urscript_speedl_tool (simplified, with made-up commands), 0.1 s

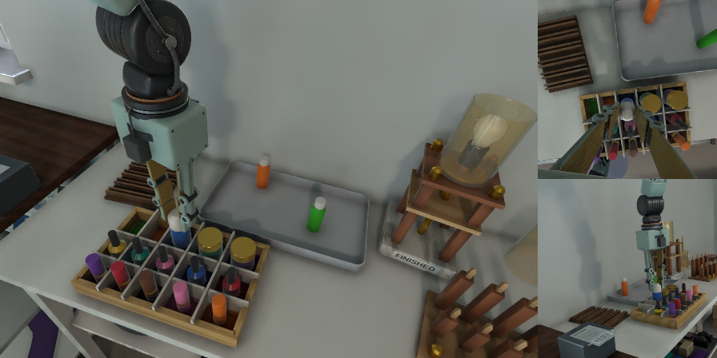R -141 468 403, 1 100 -1, 85 -1 -53, 38. Base. Camera 589, 6 67 74, 100 -9 0

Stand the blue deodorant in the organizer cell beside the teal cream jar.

speedl(in_tool([-0.001, 0.003, 0.045, 0.00, 0.00, 0.00]), a=5)
rq_move(212)
set_base([0.000, 0.000, 0.00])
